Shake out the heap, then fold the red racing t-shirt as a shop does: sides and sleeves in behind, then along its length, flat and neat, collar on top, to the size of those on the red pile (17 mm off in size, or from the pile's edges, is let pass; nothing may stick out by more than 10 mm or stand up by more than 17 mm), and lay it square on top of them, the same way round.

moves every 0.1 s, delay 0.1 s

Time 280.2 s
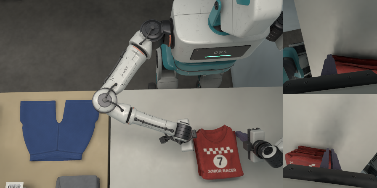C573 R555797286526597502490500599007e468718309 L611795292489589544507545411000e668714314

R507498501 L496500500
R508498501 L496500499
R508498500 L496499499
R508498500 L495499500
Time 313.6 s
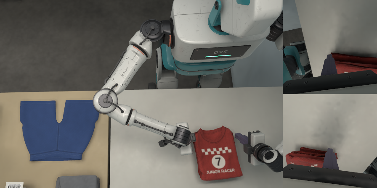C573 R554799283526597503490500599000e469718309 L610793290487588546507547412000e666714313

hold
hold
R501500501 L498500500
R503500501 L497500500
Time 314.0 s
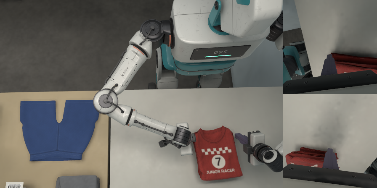C573 R554799283526597503490500599000e469718309 L609793290487588546507547412000e666714313

R504500500 L496500499
R504500500 L496500499
R504500501 L496500500
R504500501 L496500500
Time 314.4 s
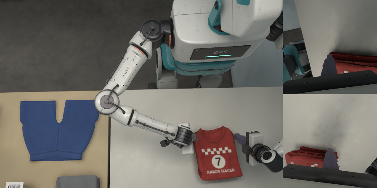C573 R556799283526597503490500599000e470719309 L608793289487588546507547412000e665714312

R503500501 L497500500
R502500501 L498500500
R502500502
R502500502
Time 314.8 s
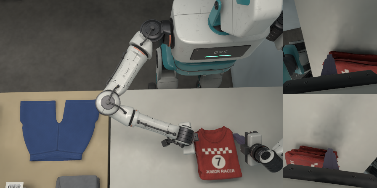C573 R557799284526597503490500599000e471719308 L607793289487588546507547412000e664714312

R502500502
R502500502
R502500502
R502500502
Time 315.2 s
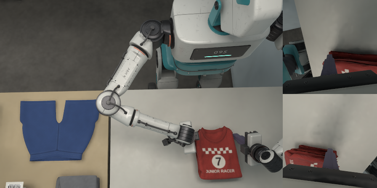C573 R558799285526597503490500599000e471719308 L607793289487588546507547412000e664714312

hold
R501500501
hold
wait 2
R497500499 L503500500
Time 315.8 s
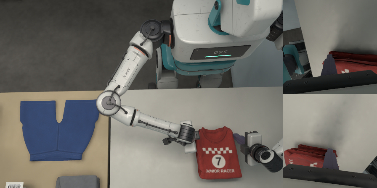C573 R558799285526597503490500599000e471719308 L607793289487588546507547412000e664714312

R492500499500500500510 L507500501500500500510
R489499499500500500507 L509499501499500500507
R488496498500500499517 L509496500499500500517
R489490497500500498500 L507491497499500500500
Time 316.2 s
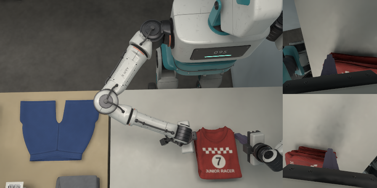C573 R554798284526596502489500599010e467719310 L610793289487588545508546412010e667714314

R491485496500500498521 L505485495498500500520
R493479494501500498500e492489505 L504480494498500500500
R494475493501500498529 L503477492498500500540
R493476493500500498500 L501477491497500499500e498484500
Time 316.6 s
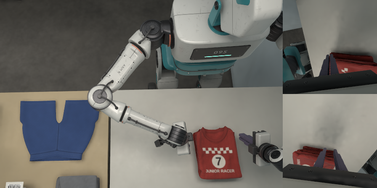C573 R550789282530595503490500599045e463715313 L612784287487590542507543410018e669710315

R493478493500500498516 L501478491497500499540
R493479492501500498500 L500480490496500499521
R494480491501500498516 L501482490495500499519
R493482491500500497500 L501482490494500499500
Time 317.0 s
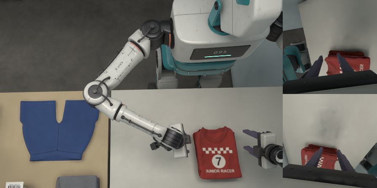C573 R547780278533594504490500599077e461712315 L613775282488592536508537408078e668704315

R493482490500500497516 L501482489494500499516
R493481489500500498500 L500482488494500499500
R493481489500500498517 L500483487494500499516
R493482488500500498500 L500483487494500499500
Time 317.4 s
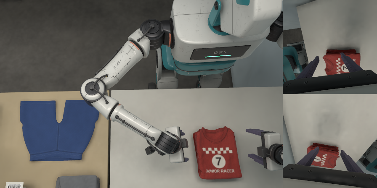C573 R544771274537593504490500599111e459711317 L613767277490596527509528404110e668699316

R493483488500500498512e500493501 L500483487494500499512e497488501
R494485489501500498500e500493501 L501485487494500499500e497488501
R494487490500500498505 L501487488495499499506e497490501
R496490492500500498500 L500491491496499499500
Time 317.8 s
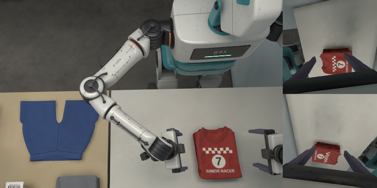C573 R541764269540592504489500599128e459708317 L613760271491598519510520402128e667694317

R497493494 L500494494
R499497497 L500497497499501500500
L500499499
hold
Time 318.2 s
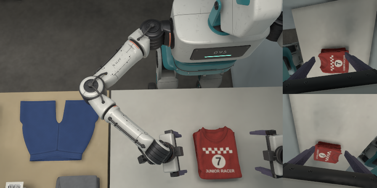C573 R540762267541591504489500599128e459708317 L613759270491598517509517402128e667693317

R500500500
L500500499500500500489
L499502496499499500500
L498504491499500500464
L497506485498500500500
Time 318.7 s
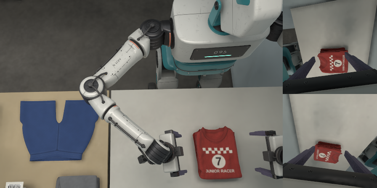C573 R540762267541591504490500599128e459708317 L613759268491598516509516402116e665694316

L495508481497500500460
L494511478496500500466
L495513475496500500460
L494514475496499500468
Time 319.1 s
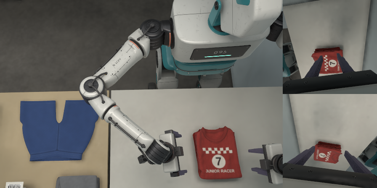C573 R540762267541591504490500599128e459708317 L610764258491599511509512401039e659697312

L494515476495499500461
L494516478495500500500
L495517479496500500500e486506495
L494519479497500500500
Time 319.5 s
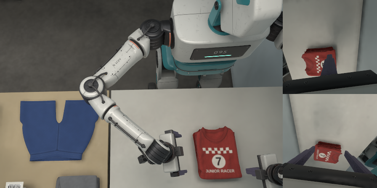C573 R540762267541591504490500599128e459708317 L608771248491599505510506401000e653701309

L494520478497500500500
L495522480497500500500
L495523482497500500500
L497524488497500500500
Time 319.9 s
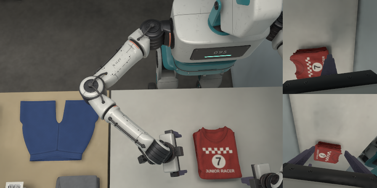C573 R540762267541591504490500599128e459708317 L605781239491600501510502401000e643708306

L498524493
L499523496
L499521497499500499500
L499517499
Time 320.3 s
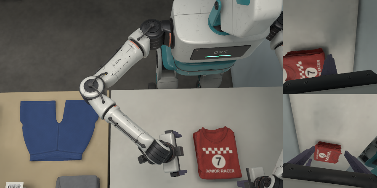C573 R540762267541591504490500599128e459708317 L605791237491600500510501400000e641714305

L500511500
L501506501
L501502502
L501500503
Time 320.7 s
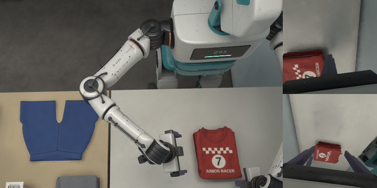C573 R540762267541591504490500599128e459708317 L605795237492600499510500401000e641716305

L500499504
L500499505
L501500505
L501500506e509495501
